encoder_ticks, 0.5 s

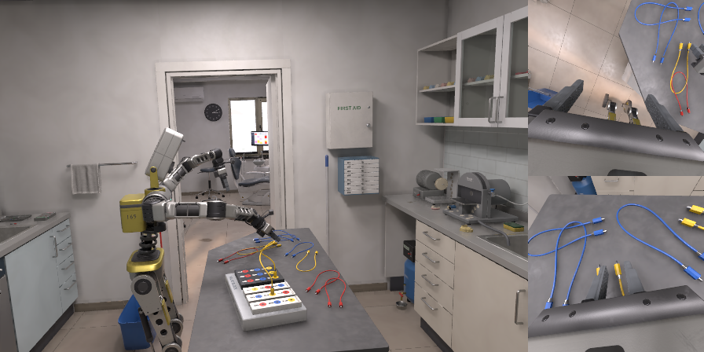R joints 92 23 -110 79 -124 40 -120, 647 -68 51, 67 22 -71, 31 -95 -1, 29. L joints 132 55 -102 108 109 -96 57, 418 240 287, 24 0 -97, 8 -100 2, 110. Torso joints 472. Base. Camera 270 -1954 679, 17 97 -15, 98 -17 -4
3094,2315,798,2942,641,2501,678,29,3549,2672,891,3272,3284,955,2697,110,472,0,0,2048

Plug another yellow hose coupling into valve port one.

3080,2306,795,2928,625,2492,683,29,3549,2672,891,3273,3284,956,2697,110,472,0,0,2048
